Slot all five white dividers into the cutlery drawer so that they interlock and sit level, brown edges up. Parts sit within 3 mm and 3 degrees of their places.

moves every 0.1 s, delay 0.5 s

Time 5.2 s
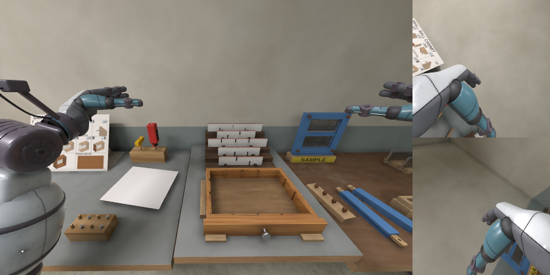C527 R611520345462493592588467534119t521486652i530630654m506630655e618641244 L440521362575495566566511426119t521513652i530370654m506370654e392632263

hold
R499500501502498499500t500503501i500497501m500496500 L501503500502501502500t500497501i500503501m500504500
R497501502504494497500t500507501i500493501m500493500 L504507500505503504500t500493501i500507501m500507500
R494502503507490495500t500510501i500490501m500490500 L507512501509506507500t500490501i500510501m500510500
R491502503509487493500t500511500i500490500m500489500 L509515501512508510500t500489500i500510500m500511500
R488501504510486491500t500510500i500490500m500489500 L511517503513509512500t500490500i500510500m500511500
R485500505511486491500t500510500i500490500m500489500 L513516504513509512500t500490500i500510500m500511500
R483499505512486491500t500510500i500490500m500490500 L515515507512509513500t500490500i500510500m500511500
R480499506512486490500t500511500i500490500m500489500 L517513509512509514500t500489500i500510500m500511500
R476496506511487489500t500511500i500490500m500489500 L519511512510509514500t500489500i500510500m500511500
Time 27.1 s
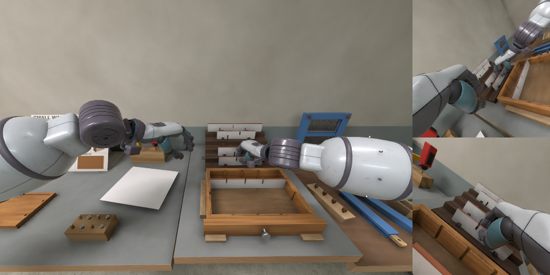C527 R543601383492593535479464591000t527570643i530590655m506584655e653550280 L478570355525593528438538431020t522447652i530404655m506410655e350559269

hold
R500491500
R500481500
R500471500
R501467498500499500500e501486498
R504470493500494500500e507486489
R508478487500487500500e516489476
R511489482500482501500e520494468
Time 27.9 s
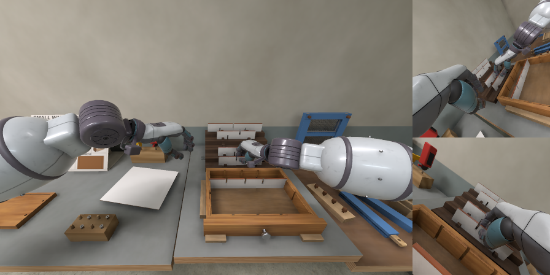C527 R543600383492593535479464591000t527571643i531590656m505584656e653550280 L478570355525593528438538431020t522447652i530404655m506410655e350559269

R512496481500480501500 L501499500
R512499481500480501500
R512500482500480501500
R511501482499479501500
R511500483499479500500
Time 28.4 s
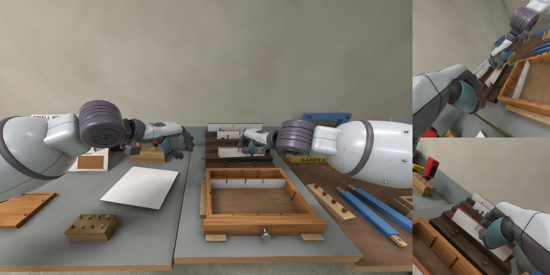C527 R544586380489593535471464589000t527571643i531590656m505584655e656544276 L478570355525593528438538431020t522447652i530404655m506410655e351559269

R510499484500479501500
R510500485500480501500
R509500485500479501500
R509500486499479500500
R509500486499479500500e500501500
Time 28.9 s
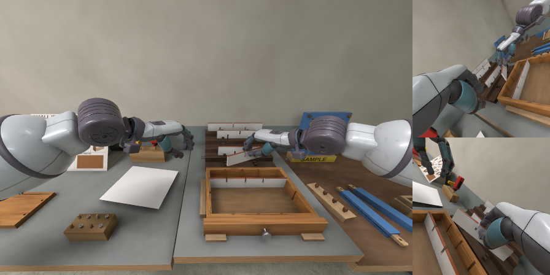C527 R549584370477593529443463573000t527571643i531590656m505584655e664542261 L478569355525593528438538431020t522447652i530404655m506410655e350559270

R508500487499479501500
R508499487500479501500
R508500487500479501500
R508500488499479500500
R507500488499479500500
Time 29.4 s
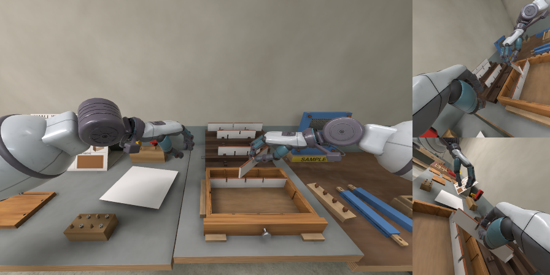C527 R554583362468593520421463548000t527571643i531590656m505584655e666544255 L478569355525593528438538431020t522447652i530404655m506410655e350559270

R507500488499479500500
R507501487499480500500
R507501487499480500500e492499517
R507502488500480500500e493498515
R505506491500485499500
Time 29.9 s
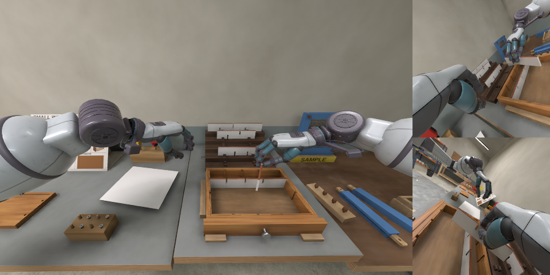C527 R558583355462592508409461517000t527571643i531590656m505584655e666545257 L478570355525593528438538431020t522447652i530404655m506410655e350559270

R503511495499491499500
R501509498499495499500
hold
hold
hold
